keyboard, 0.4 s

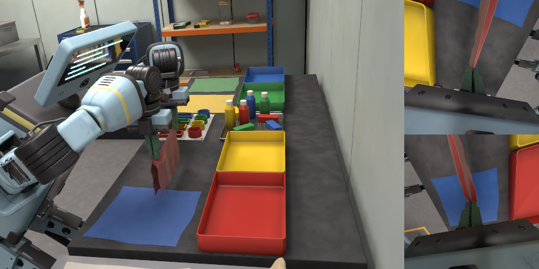R -168 468 981, 1 100 0, 98 -1 -19, 3. L -129 470 1182, 1 100 1, -98 1 19, 3. Base. Camera 618, -3 39 92, 100 8 0

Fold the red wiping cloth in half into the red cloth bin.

R> z3 L> z3 B 9 -66 -0.1
